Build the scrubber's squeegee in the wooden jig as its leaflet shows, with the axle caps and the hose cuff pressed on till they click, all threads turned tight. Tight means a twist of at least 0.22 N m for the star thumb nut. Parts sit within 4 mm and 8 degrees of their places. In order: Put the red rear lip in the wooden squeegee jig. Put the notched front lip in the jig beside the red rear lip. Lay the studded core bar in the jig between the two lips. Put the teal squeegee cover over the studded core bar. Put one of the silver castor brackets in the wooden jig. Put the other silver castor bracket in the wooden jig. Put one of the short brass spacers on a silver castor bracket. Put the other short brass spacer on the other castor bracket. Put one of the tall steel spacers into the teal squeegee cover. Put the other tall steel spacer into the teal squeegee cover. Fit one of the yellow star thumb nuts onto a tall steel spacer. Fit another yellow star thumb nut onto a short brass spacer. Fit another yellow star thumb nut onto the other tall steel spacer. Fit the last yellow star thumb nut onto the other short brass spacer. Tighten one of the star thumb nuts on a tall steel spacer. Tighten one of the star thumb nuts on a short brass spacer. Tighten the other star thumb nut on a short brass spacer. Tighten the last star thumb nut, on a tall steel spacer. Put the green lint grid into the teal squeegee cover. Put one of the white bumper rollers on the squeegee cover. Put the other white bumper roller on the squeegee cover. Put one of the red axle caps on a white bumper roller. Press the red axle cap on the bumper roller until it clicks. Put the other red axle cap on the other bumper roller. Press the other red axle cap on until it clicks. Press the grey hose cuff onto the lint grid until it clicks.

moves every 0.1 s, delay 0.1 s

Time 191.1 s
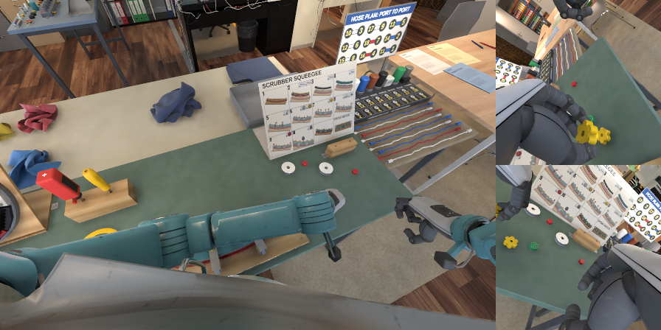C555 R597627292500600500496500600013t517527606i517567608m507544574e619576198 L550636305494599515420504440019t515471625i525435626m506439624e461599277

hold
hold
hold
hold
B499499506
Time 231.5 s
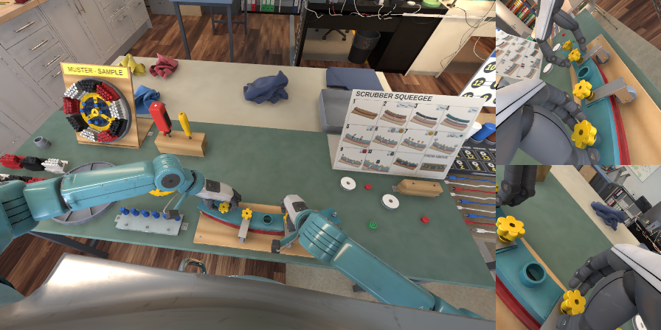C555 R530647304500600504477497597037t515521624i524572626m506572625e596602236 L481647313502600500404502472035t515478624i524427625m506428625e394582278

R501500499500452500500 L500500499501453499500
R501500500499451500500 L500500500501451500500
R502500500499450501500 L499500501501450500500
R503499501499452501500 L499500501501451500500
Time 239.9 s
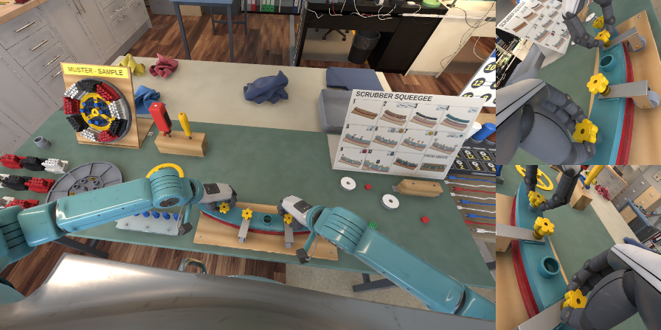C555 R530647303498600503469497595019t515531623i524562624m506567625e596602233 L481647314503600502406503466018t514469623i523433625m506438624e393583277

R499501502500546499500 L501501501499545500500
R499501502500548499500e440520488 L501501501499546500500
R500501502500551499500e440514499 L502501500499550500500
R500501502500553499500 L502501500499553500500
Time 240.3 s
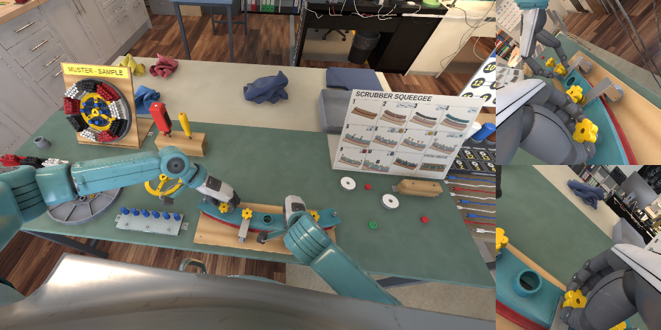C555 R530647304501600503537497593019t516530623i524562624m506567625e572611229 L482648314503600499406503533018t515469623i523433625m506438624e402578291

R500501502499554499500e438503513 L502501499500555500500
R500500501499546500500t501513496i499497499m500492497e456498521 L502500498500547500500t501488496i499509497m500504498
R501500500500526499500t500502500i500499500m500499500 L501500498500526500500t500498500i500502500m500501500
R502500499t500499500i500501500m500501500 L500500497t500501500i500499500m500499500
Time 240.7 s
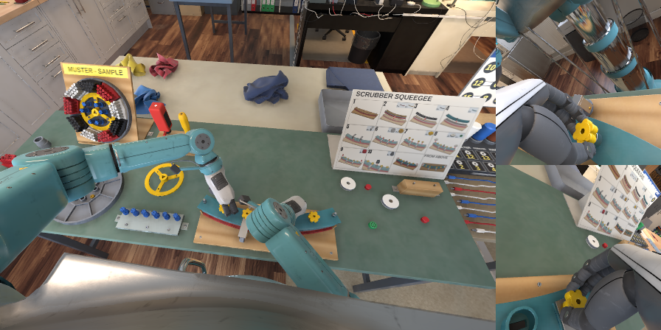C555 R530647305503600502584497554020t516529624i524562624m506567625e554611234 L482647314503600497443504582020t514470624i524432625m506438624e416577299

Rt500499500i500502500m500502500 L499500497t500501500i500498500m500498500
R502500499t500499500i500503500m500502500 L499500497t501501500i500498500m500497500
Rt500499500i500503500m500503500 Lt501501500i500497500m500496500
Rt499495500i500507501m500504500 Lt502506500i500496500m501492501
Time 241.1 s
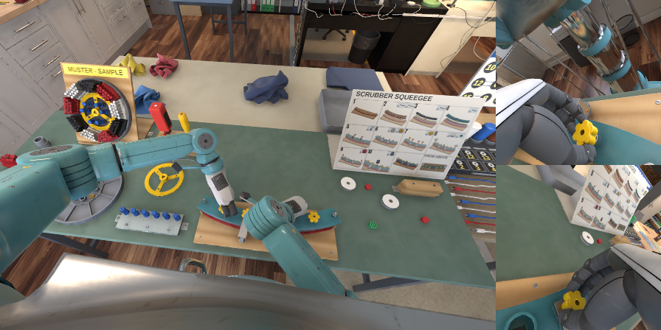C555 R531647305503600502585496553026t517526624i524565624m506569625e554611234 L482647313502600497444504583026t513473624i524430625m505435624e416577299

Rt498494500i499508501m500503500 Lt503507500i500498500m501492501
Rt498494500i499506501 Lt503506500m501493501
Rt499498500i500502500 L501500500500500500500m500498501
R500500500500499500500 L500500501500499500500t500500501
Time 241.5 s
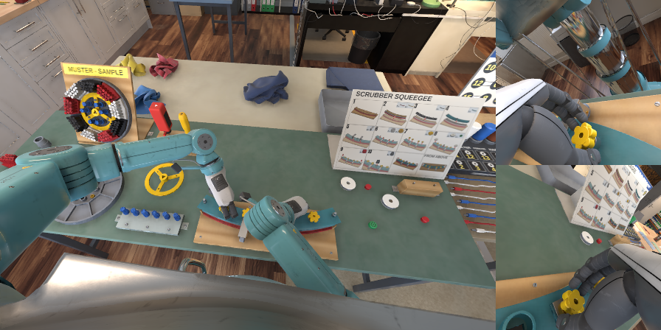C555 R531647305503600502584496553037t515520624i524572625m506572625e554611234 L482647313502600497444504583038t516480624i524428625m506427625e416578299

R500500500500482500500t500501500 L500500501500482500500
R500500499500461500500e547501492 L499500500500461500500
R499500498500449500500 L499500500500449500500
R499500499500446501500 L499500500500446500500e460496474
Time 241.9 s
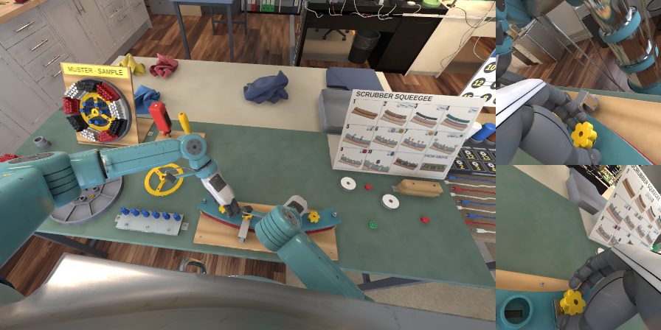C555 R531647305503600503551496586036t515521624i524572625m506572625e570611232 L482648313502600498413503548037t516479625i524428625m506427625e405578293

R500500499500448501500 L499500500500448500500e467500472
R500500499500452501500 L499500499500452499500e476511466
R500500499500454501500 L500499499501454499500
R500499499500455501500 L500499499501455499500
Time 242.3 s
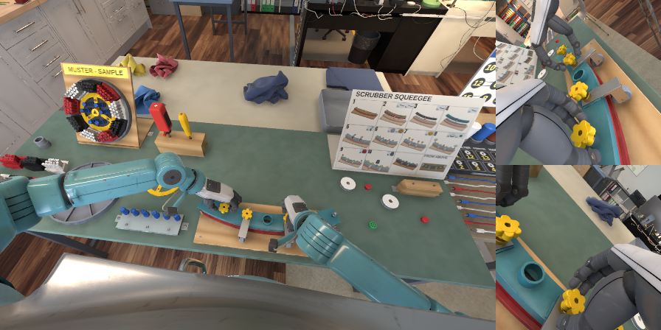C555 R530648304500600504482496598036t515521624i524572625m506572625e594603235 L481648313502600500402502479036t516479625i524428625m506427625e394581280

R501499500499454501500 L501499500501454499500
R501500500499452500500 L500500500501452500500
R501500500499450501500 L500499500501449500500
R501499500499451501500 L499499500501450500500
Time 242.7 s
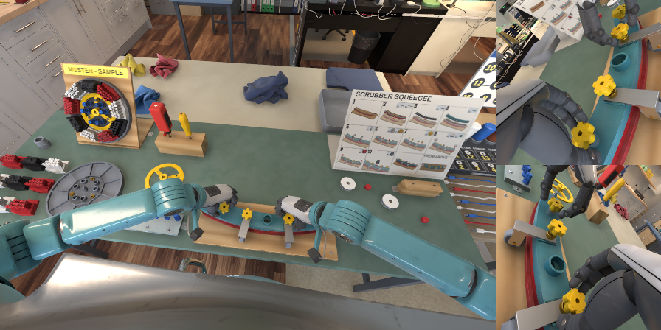C555 R530648303499600502423498563036t515521624i524572625m506572625e609588248 L482648313502600501438503421036t515479625i524428625m506427625e399595263

R503499502500454501500 L499499500501452500500
R502499502500454501500 L499500500501453501500
R501499502499452501500 L500500499501451501500
R500499502499450501500e477491537 L500500499501449501500
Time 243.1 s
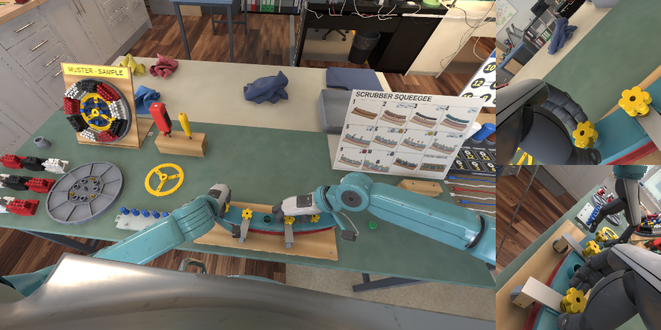C555 R532648304498600501400498500036t515521624i524572625m506572625e609578264 L481648313501600503503503400036t515479625i524428625m506427625e418608250

R499499501499448501500 L501500499500447501500
R499498501499454500500t500504500i500496500m500495500 L501500498500455502500t500494499i500504500m500505500
R500499501499474500500t500509500i500490500m500490500 L501500498500474502500i500509500m500510500
Rt500502500i500499500m500499500 L500500498t500494500i500510500m500507500
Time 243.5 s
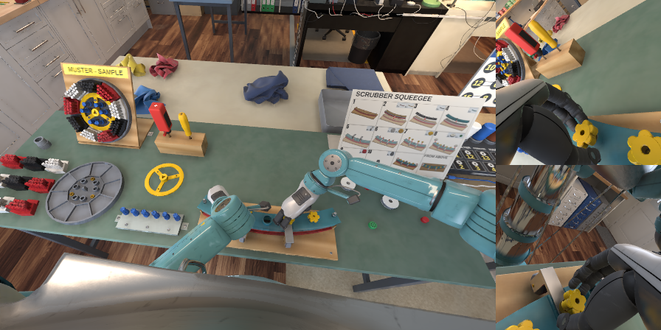C555 R532647304497600498417496444028t515525624i524568625m506568626e599577275 L481648312498600503559503420028t516475624i524432625m506432626e440612245

R501500499500499500500t501509498i499497499m500497498 Li500502500m500505500
Rt502518495i498493498m500493497 L500500497t500494499i499503499m500502499
R501500500t502522493i498490497m499489496 Lt501485495i498508497m500506497
R501499499500508500500t501513496i499494498m500492497 L499500498500508500500t502477492i498515495m500510495e487500502
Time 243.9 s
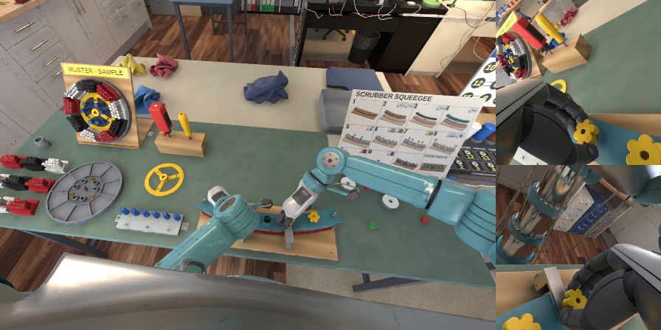C555 R532648303497600498418496443021t516530623i523565625m506567625e599577275 L481648312498600503560504420021t515471624i524432626m506437625e441612245

R500500499500529499500t500513496i499493498m500490497 L499501500500529500500
R499500498500545499500t500514496m500489496 L498500501500546500500t502480493i498517495m500511496
R499501498501551500500t501517495i499492498m499488496 L498500501500551500500t501482494i497515496m499509497e435485514
R498501498500550501500t502520493i499491497m499486495e522509464 L499500501499550500500t501479492i497517495m499510496
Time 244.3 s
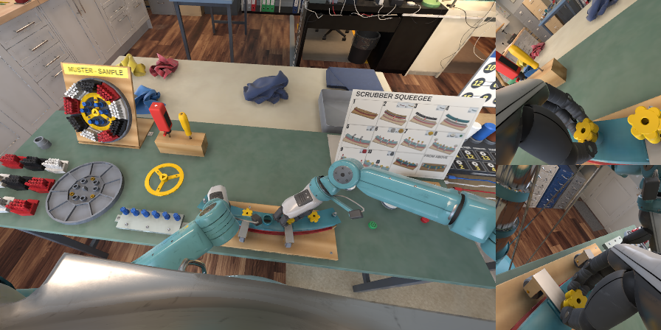C555 R532648303498600500400498494020t515531623i523564624m506567625e609577265 L481648313499600504510504401018t517469623i525433625m506439624e421609248

R498500499500549501500i499491498e509527453 L500500501499550500500t501479493m499509496
R498500499500550501500t502521493m500485495e497537448 L500500501499550499500
R498500500501552500500 L500501500499552499500
R498501500501553500500 L501501500499554499500
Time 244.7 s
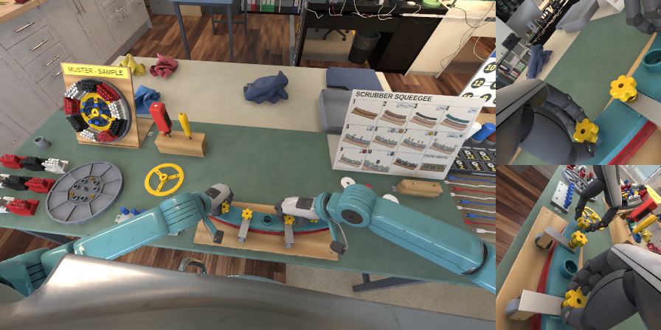C555 R531648303498600502422497562019t515531623i524562624m506567625e609590246 L481648313501600503440503420018t516469624i524433625m506439624e399596262

R498500501501552500500 L500501500499551499500
R499500501501549500500 L500501500499547499500
R499500501501547500500 L500501500499546500500
R499500502500546500500 L500501500499545500500
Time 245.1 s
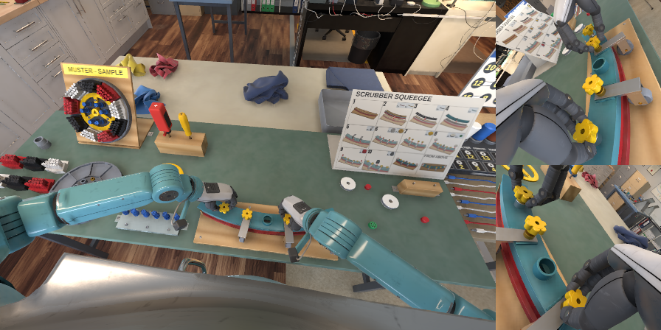C555 R530648303499600503481496598019t516531623i524562625m506567625e592605231 L481648314503600501402503479018t515469624i524433625m505439624e394581280

R500500502500547500500 L500501500499546500500
R500501502500550499500e441516497 L500501500499550500500
R500501502500553499500t499518494i499494498m500488495 L501501499500553500500
R500500502500554499500t499515495i499496498m500489496e437504511 L501501499500555500500
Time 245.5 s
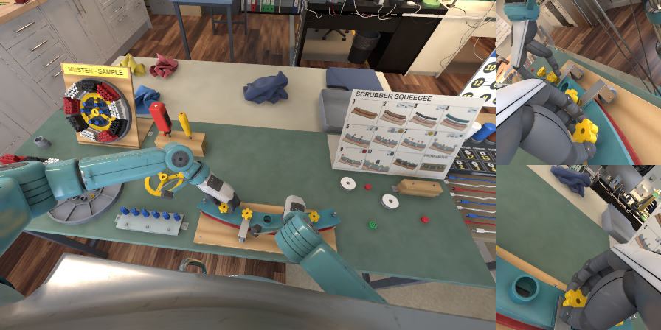C555 R530647304501600503552497586019t516530624i524562624m506566625e566612229 L482648314503600499412503547018t515469624i524434625m505439624e405578293

R501500501500549499500t499512497i499497499m500492497e452498520 L501500498499550500500t502485496i498512497m500506498
R501500500500529499500t500504499i500499500m500497499 L500500498499531500500t501496499i500503499m500502499
R502500500500510500500t501500500i500501500m499500500 L499499498t501500500i500499500m500499500
R502500499t501499500i500502500m500501500 L499499497t500501500i500498500m500498500
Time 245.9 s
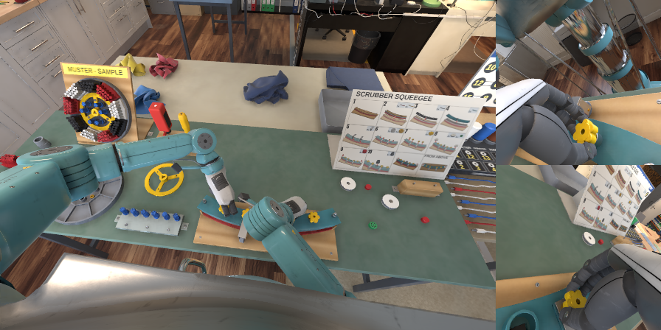C555 R530647305503600502585497553021t516529624i524562624m506567625e553611234 L482648314503600497444504582021t514471624i524433626m505438625e416578299

R502500499t500499500i500503500m500502500 L499500497500500501500t501501500i500498500m500498500
R502500499t499499499i500503500m500503500 L499500497t501502500i500498500m500497500
Rt499495500i500507501m500506500 L499500498t501506500i500494500m500491500
Rt498495500i500507501m500504500 Lt502507500i500497500m501489501
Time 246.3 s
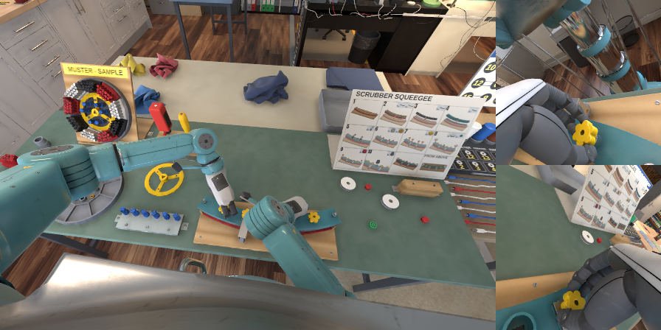C555 R531647304503600502585497553029t517525624i524567625m506570625e554611233 L482647313502600497444504583028t513475624i524429626m505434624e416577299

Rt497495500 Lt502506500m502490501
Lt501502500m501497500
Rt499500500 Lm500501500
R499500500500486500500e518501498 L500500500500486500500t500499500
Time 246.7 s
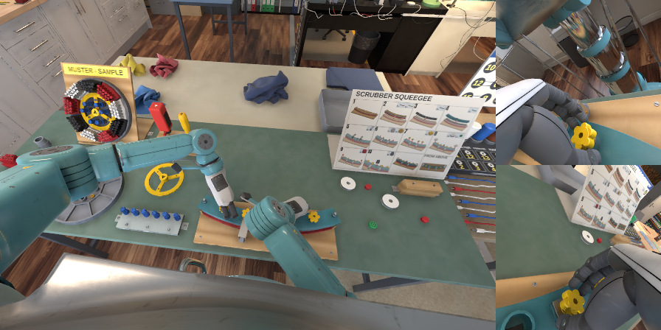C555 R531647304503600502584497553037t515520624i524572625m506573625e554611233 L482648313502600497444504583038t515480624i524428626m506426625e416578299

R499500500500465500500 L500500500500464500500
R500500499500451500500 L499500500501450500500e458499476
R500500498500446500500 L499500500501446500500
R500500499500448500500e567485503 L499500500500448499500
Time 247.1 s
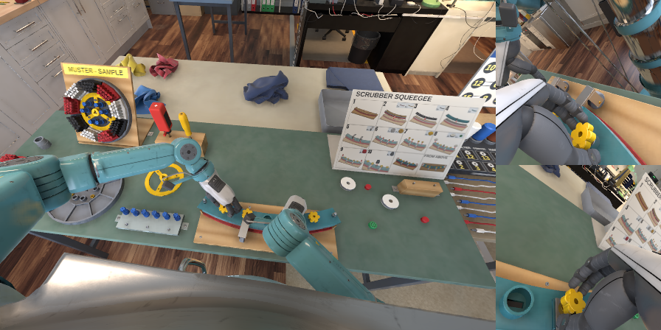C555 R531648304502600503537496593036t515521624i524572625m506573625e575610231 L482648313502600499406502533036t515479624i524428626m506428625e402577291

R500500499500451501500 L500499500500452499500e474510467
R501500499500453501500 L500499499500454499500
R501499499500454501500 L500500499501455499500e491523462
R500499500500455501500 L500499499501455499500
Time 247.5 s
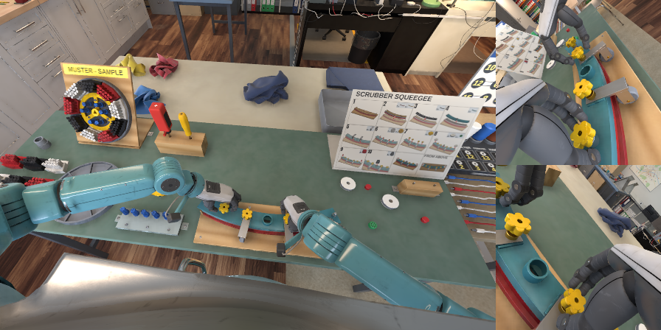C555 R531648304500600504469496595036t515521624i524572625m506573625e599600237 L482648313503600500406503467036t515479624i524428626m506428625e394583277

R500500500499453501500 L500500500501452500500
R501500500499450501500 L500500501501449500500
R502499500499450501500 L499499500501449500500
R503499501499453501500 L499499500501452500500
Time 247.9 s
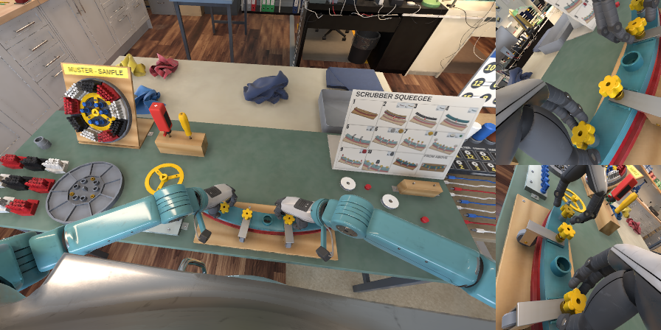C555 R531648303498600502414497552036t515521624i524572625m506573625e611585252 L481648313502600502450503413036t515479624i524428626m506428625e402598259

R502499502499454501500 L499500500501453501500
R501499502500453501500 L500500499501452501500
R500499502500451501500 L500500498500450501500e560522480
R500499501499448501500 L501500498500448501500
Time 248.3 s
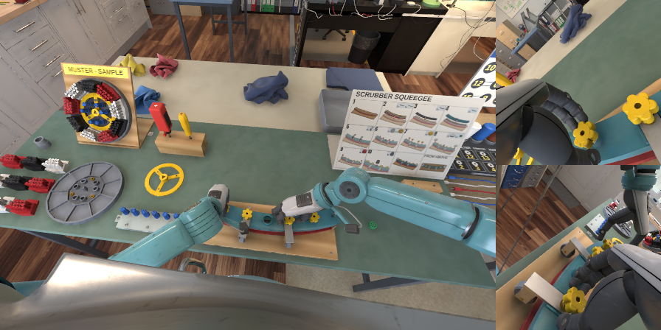C555 R532648304497600500401497486036t515521624i524572625m506573625e607577267 L481648313501600503518503402036t515479624i524428626m506428625e424610248

R499498501499451500500t500503500i500497500m501497500 L501500499500451501500t500498500i500504499m500503500
R499498501499470500500t500508500i500491500m501491500 L501500498500470501500t500492500i500510499m500508500
R500499500500489500500t500501500i500499500m500499500 L500500498500489502500t500495500i500505500m500505500
R501500499t501508499i499496499m500497499 L500500498t500494499i499502500m500502499
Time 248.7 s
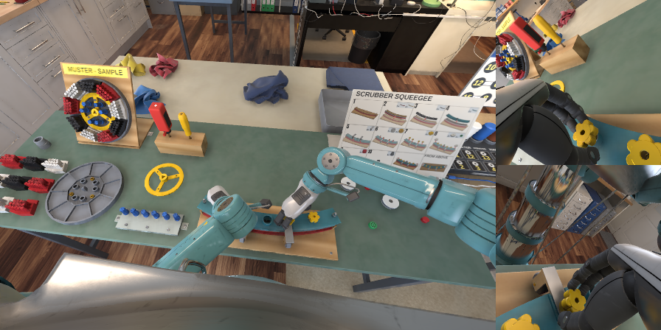C555 R532647303497600498418496443027t515525624i524567626m507568626e599577275 L481647312498600503560503420026t515474624i525433625m506433625e441612245

R502500500t502516496i498493498m499493497 L500500498t501488497i498506498m500503498
R502500500t503526492i498487497m499487496 L500500498500500500500t502482495i498510497m500507497
R501500500500505500500t501514496i499493498m500491497 L499500498500505500500t502482494i498512496m500507497
R500501499500524500500t499512496i499493498m500489496e518498486 L498500499500524500500t502483494i498514496m500506498e467497503
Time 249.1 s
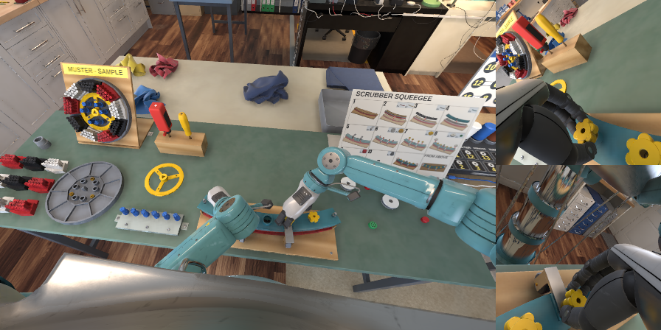C555 R532647303497600498416496445019t516532623i523564625m506568625e600577274 L481648312498600503558504419020t516469623i524432625m506437623e440612245

R499501498500543499500 L498501501500543500500t501481494i498517496m500508498
R499501498500551499500t500515495i499493498m500488496 L498501501500551500500i498517495m500507498
R499501499500550500500t502519493i499492497m500486495e523509464 L498501501499551500500t501480493e436480520
R498501499500549501500t502521493i499491498e512526454 L499501501499550500500
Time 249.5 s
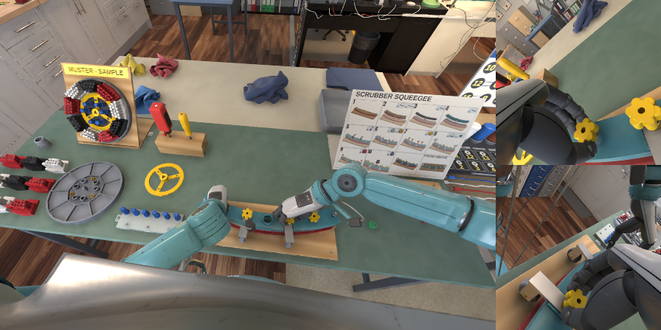C555 R532648303498600500400498508019t515531623i524563624m506568625e611578263 L481648313500600504495504400019t516469623i524433625m506438623e415607250

R498501499500550501500m499485495e500537448 L499501501499550500500
R498501500500551501500 L500501501499552499500
R498501500501553500500 L501501500499554499500
R499501501501553500500 L501501500499552499500
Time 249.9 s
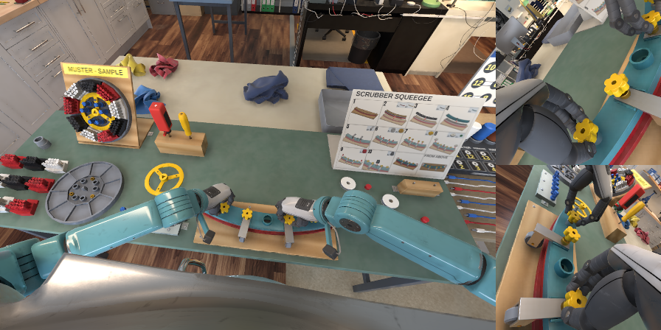C555 R530647303498600502432497573019t514531623i524562625m505567625e607593243 L481648313502600503428503431018t515469623i524433625m506438623e396592266

R499501502501550500500 L500501500499548500500
R500501502500547500500 L500501500499545500500
R500501502500545499500 L500501500499544500500
R500501501500545499500 L500501500499544500500
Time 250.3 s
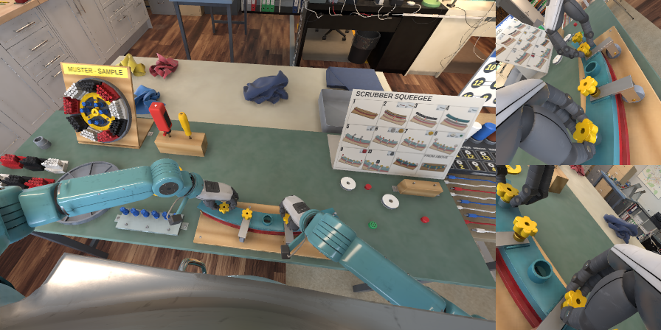C555 R530647304499600503494497600019t516531624i524562625m505567625e588606230 L481648314503600501400503491018t514469623i524433625m506438623e395579283

R501501501500548499500e441516492 L501501499499547500500
R501501502500551499500e439511501 L501501499499552500500
R501501502500553499500 L501501499499555500500
R501501501500553499500t500519493i498493497m500489495e445500518 L501501498499554500500t503484495i498514496
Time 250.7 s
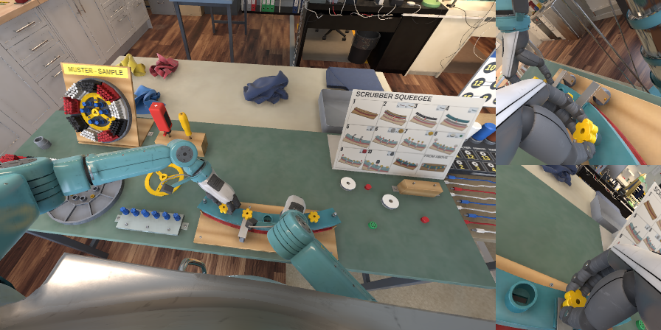C555 R530647305501600503563497578018t516530624i524561625m505566625e562612229 L482648314503600498420503559018t514469623i524433625m506437623e408578295

R501501500500536499500t500508498i499497499m500495498 L501500497500537500500t501493498i499506499m500503499
R502500500500515499500t500499500i500501500m500501500e491498510 L500500497500516501500t501500500i500499500m500499500
R503500499 L498500497t500501500i500498500
R503500499t500499500i500502500m500502500 L498500496i500498500m500498500
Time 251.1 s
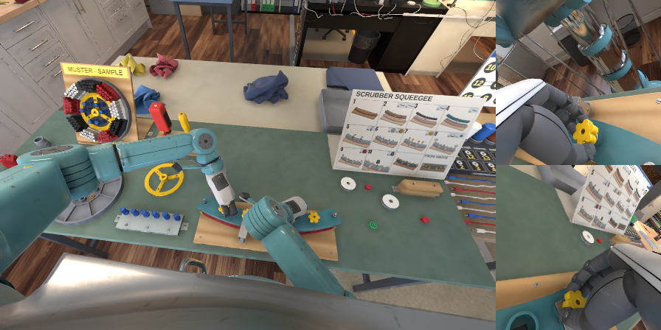C555 R530647305503600502585496553022t517528624i524562625m505567625e554611234 L482648314502600498443503582022t513471623i524432625m506437623e416577299

Rt499499500i500503500m500503500 Lt501501500i500498500m500497500
Rt499497499i500506500m500505500 Lt501504500i500496500m500494501
Rt498495500i500509500 Lt502507500i500497500m501491501
Rt497495500m501502500 Lt503507501m501491502
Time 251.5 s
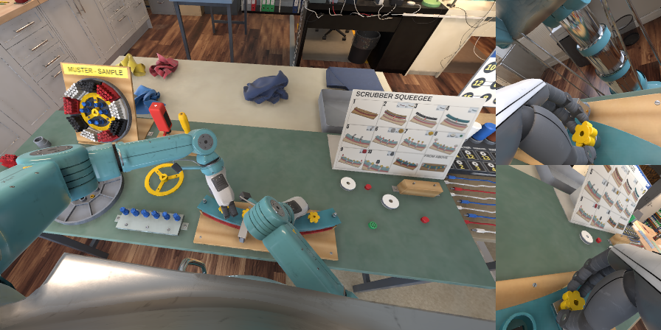C555 R531647304503600502585496553032t517524624i524569625m505572625e554611234 L482648313502600497444503582031t513476624i524428625m506431624e416577299

Rt497496500i500504500 Lt504506501m501495501
Rt499499500 Lt501502501i499500500m500500501
R500500500500491500500 L500500501500492500500t500499500
R500500499500472500500 L500500500500472500500
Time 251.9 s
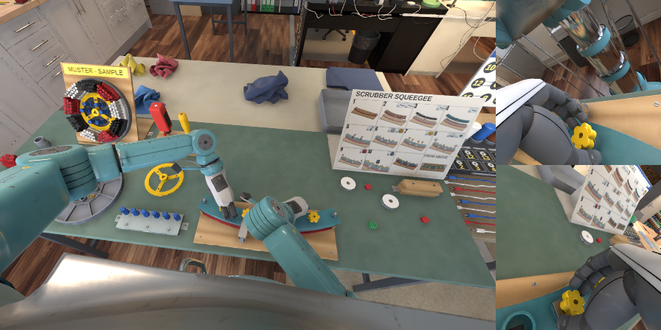C555 R531647304503600502582496557037t514521624i524573625m506572625e555611233 L482648313502600497440503580038t516480625i524428625m507427626e415578298

R500500498500455500500e554499490 L499500499500455500500e461499479
R500500497500448501500 L499500499500448500500
R500500498500448501500 L499500500500449499500
R500500499500452501500e560483506 L499500500501452499500
